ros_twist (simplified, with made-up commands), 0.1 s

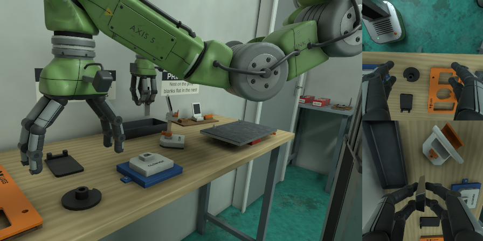R 574 -6 165, 0 -1 -100, -95 31 -1, 7, tips 18 -13 146, 18 10 146, -18 5 145, -18 -4 145. L 372 441 161, 0 0 -100, 25 97 0, 118, tips 19 67 147, 18 -67 147, -18 -67 147, -18 67 146. Base. Camera 53 697 318, 44 -86 -24, -88 -47 7

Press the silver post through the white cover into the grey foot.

right_twist: {linear: {x: -0.127, y: 0.206, z: -0.035}, angular: {x: 0.02, y: 0.00, z: 0.09}}
right_gripper: {position: 0.000}
right_thumb: {thumb_x: 0.000, thumb_y: 0.000, thumb_z: 0.000}
right_index: {index_x: 0.000, index_y: 0.000, index_z: 0.000}
right_middle: {middle_x: 0.000, middle_y: 0.000, middle_z: 0.000}
right_ring: {ring_x: 0.000, ring_y: 0.000, ring_z: 0.000}
left_twist: {linear: {x: 0.000, y: 0.000, z: 0.000}, angular: {x: 0.00, y: 0.00, z: 0.00}}
left_gripper: {position: 0.118}
left_thumb: {thumb_x: 0.000, thumb_y: 0.000, thumb_z: 0.000}
left_index: {index_x: 0.000, index_y: 0.000, index_z: 0.000}
left_middle: {middle_x: 0.000, middle_y: 0.000, middle_z: 0.000}
left_ring: {ring_x: 0.000, ring_y: 0.000, ring_z: 0.000}
cmd_vel: {linear: {x: 0.000, y: 0.000}, angular: {z: 0.00}}
